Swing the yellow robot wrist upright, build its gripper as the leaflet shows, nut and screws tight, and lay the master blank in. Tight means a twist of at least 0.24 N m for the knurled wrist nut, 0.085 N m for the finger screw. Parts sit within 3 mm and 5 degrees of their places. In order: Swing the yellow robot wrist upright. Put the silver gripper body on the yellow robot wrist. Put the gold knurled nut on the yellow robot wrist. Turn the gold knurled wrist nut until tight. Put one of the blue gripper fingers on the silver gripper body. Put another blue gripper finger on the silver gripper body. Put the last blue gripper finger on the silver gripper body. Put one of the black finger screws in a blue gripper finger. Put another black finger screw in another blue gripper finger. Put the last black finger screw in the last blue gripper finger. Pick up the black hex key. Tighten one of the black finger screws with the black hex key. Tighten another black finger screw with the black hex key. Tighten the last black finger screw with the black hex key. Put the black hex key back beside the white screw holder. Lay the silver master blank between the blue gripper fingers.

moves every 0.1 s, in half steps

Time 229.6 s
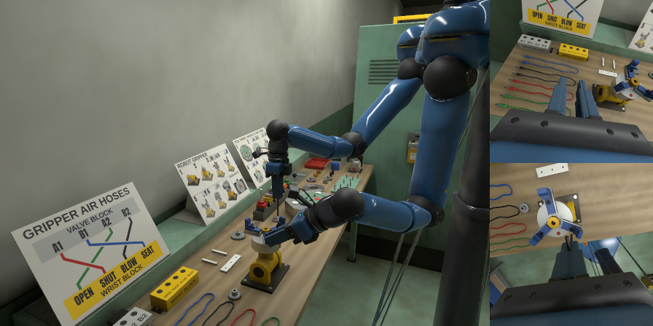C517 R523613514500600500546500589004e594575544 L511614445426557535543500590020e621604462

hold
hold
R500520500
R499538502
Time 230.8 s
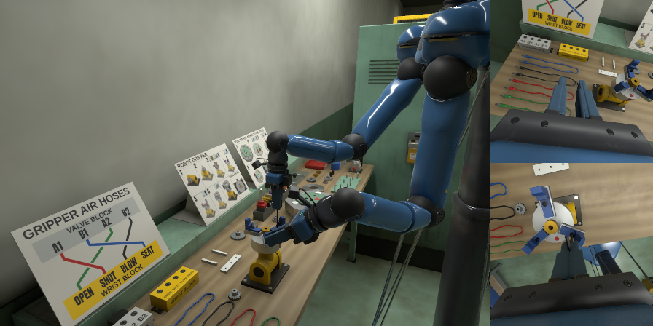C517 R523623514500600500546500589004e596577545 L511614445426557535543500590020e621604462

hold
hold
R502500501500548500500
R502500501500596500500
R502500501500612500500
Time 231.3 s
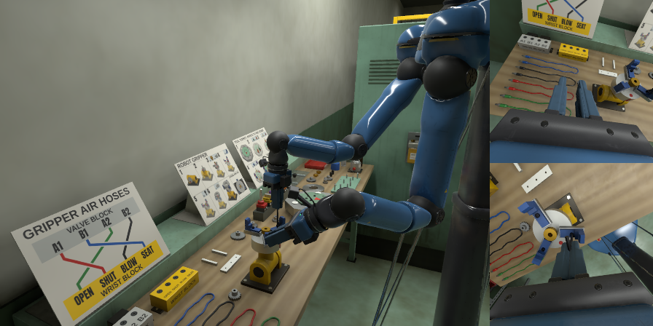C517 R523623514499600500581500559004e596578545 L511614445426557535543500590020e621604462

R502500501500614500500
R502500501498614499500
R502500501498614499500
R503500499500614500500
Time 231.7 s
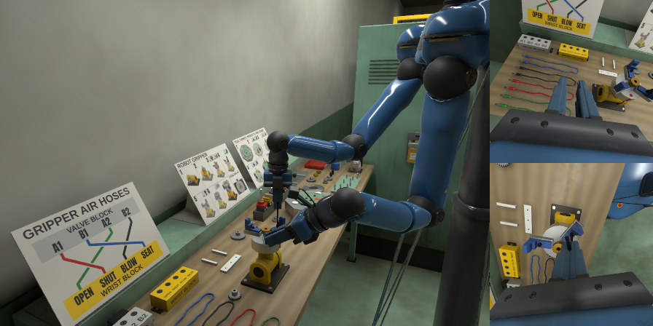C517 R523623514500600500597500477004e596578545 L511614445426557535543500590020e621604462

R503500499500614500500
R503500499498614499500
R503500499498614499500
R501500498500614500500
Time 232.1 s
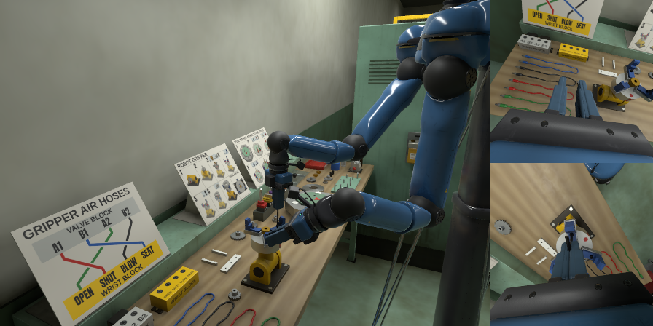C517 R524623514500600500545500411004e597578545 L511614445426557535543500590020e621604462

R502500496500614500500
R501500498498614499500
R501500498498614499500
R501500498498614499500
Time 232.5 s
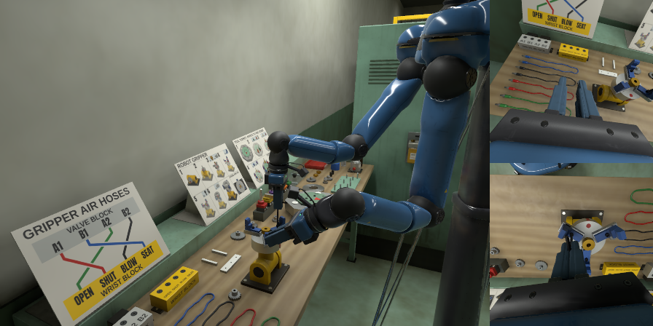C517 R524623514500600500462500408004e596578544 L511614445426557535543500590020e621604462

R499500497500614500500
R499500497500614500500
R499500497498614499500
R498500499498614499500
